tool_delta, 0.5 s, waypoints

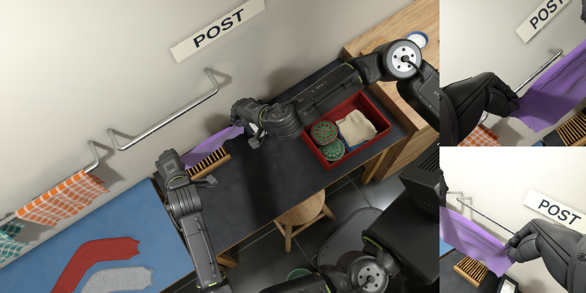R -150 991 443, -42 91 1, -57 -27 78, 0, tips 13 34 104, 18 43 106, 5 42 106, -10 36 100, -23 41 92. L -317 991 343, -19 91 36, 44 41 -80, 0, tips 11 -35 103, 18 -43 106, 2 -43 105, -9 -36 101, -22 -39 92. Base. Camera 1502, -18 92 35, 98 19 0

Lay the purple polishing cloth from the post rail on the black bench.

R451433525515494502501t503525487i498484493m499492496r500500500l499501500 L543568533479502502501t505478489i498517492m501507496r500500500l500500499
